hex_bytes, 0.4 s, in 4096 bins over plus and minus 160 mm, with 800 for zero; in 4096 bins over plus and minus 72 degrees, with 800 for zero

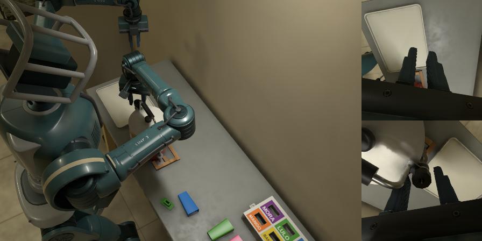R -120 1029 857, 0 100 0, -99 0 16, 37. L -146 967 1113, 0 100 0, 99 0 14, 16. Base. Camera 1214, 3 80 60, 100 -4 0

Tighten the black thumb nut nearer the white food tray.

8007FF8047FE7FC2B8B46800800800800800800D9E800800800
